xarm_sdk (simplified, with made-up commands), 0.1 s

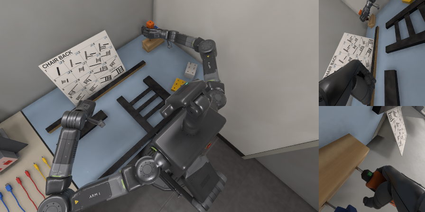R 765 -451 144, 96 -26 -10, 25 96 -9, 54, tips 15 12 125, 21 82 126, 4 81 125, -13 81 122, -27 83 109. L 477 238 152, 22 15 -97, -58 82 -1, 0, tips 21 -44 80, 18 -47 124, 6 -43 75, -10 -40 66, -23 -39 60. Base. Camera 31 238 930, 26 -34 -90, -71 -70 7
right.set_servo_cartesian([764.7, -451.0, 143.6, -139.2, 82.2, -153.9])
right.set_gripper_position(482)
right.move_thumb(15.3, 11.9, 124.7)
right.move_index(20.7, 81.8, 125.6)
right.move_middle(4.1, 80.9, 125.3)
right.move_ring(-12.6, 81.5, 121.6)
right.move_little(-27.4, 82.7, 109.4)
left.set_servo_cartesian([477.0, 238.2, 151.6, -179.7, 15.1, -144.7])
left.set_gripper_position(0)
left.move_thumb(21.3, -43.7, 80.3)
left.move_index(17.6, -47.4, 124.4)
left.move_middle(6.0, -43.2, 74.6)
left.move_ring(-10.1, -39.9, 66.1)
left.move_little(-22.6, -38.8, 60.2)
base.move(0.0, 0.0, 0.0)

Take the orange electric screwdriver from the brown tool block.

right.set_servo_cartesian([764.6, -451.1, 143.7, -139.1, 82.2, -153.8])
right.set_gripper_position(416)
right.move_thumb(15.3, 15.9, 124.7)
right.move_index(20.7, 76.8, 125.6)
right.move_middle(4.1, 75.9, 125.3)
right.move_ring(-12.6, 76.5, 121.6)
right.move_little(-27.4, 78.7, 109.4)
left.set_servo_cartesian([476.9, 237.9, 151.5, -179.7, 15.2, -144.7])
left.move_thumb(21.7, -44.5, 80.7)
left.move_index(17.6, -47.6, 124.7)
left.move_middle(6.0, -43.2, 74.5)
left.move_ring(-10.3, -40.0, 66.2)
left.move_little(-22.6, -38.8, 60.1)
base.move(0.0, 0.1, 0.0)
